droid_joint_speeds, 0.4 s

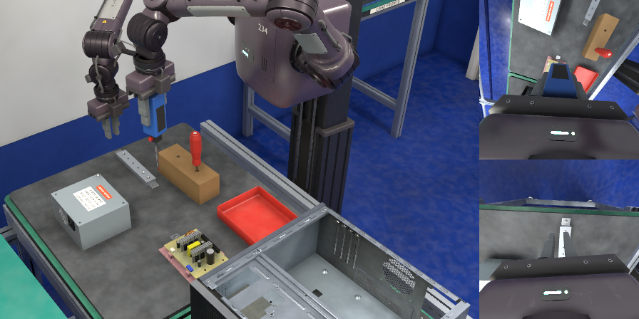R joints 98 55 -116 106 -71 -1 35, 448 -271 90, -1 0 -100, -97 -24 1, 17. L joints 142 18 -123 99 -70 46 97, 468 81 358, 0 0 -100, -93 -38 0, 42. Torso joints 752. Base. Camera 970 1229 1183, -43 -67 -61, -85 53 2

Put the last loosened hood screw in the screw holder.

[0.06, -0.73, 0.09, -0.46, -0.05, 0.27, 0.14, 0.85, 0.02, -0.01, 0.00, -0.01, -0.01, 0.02, -0.01, 0.71, -0.010, 0.000, 0.000, 0.000]
